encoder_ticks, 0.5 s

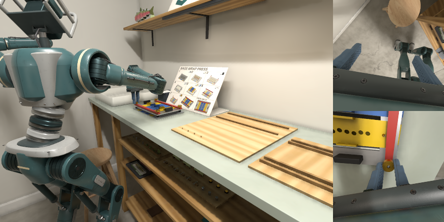R joints 69 35 -64 95 -107 104 162, 487 -167 54, -1 0 -100, -95 32 1, 23. L joints -12 116 27 111 118 -93 30, 364 370 236, 0 0 -100, 0 -100 0, 110. Torso joints 368. Base. Camera -602 -726 327, 92 29 -28, 29 -96 -3
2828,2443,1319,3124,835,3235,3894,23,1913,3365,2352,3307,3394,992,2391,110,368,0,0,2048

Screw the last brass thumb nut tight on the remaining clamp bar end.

2835,2446,1308,3125,841,3230,3780,33,1913,3365,2352,3307,3394,992,2391,110,368,0,0,2048
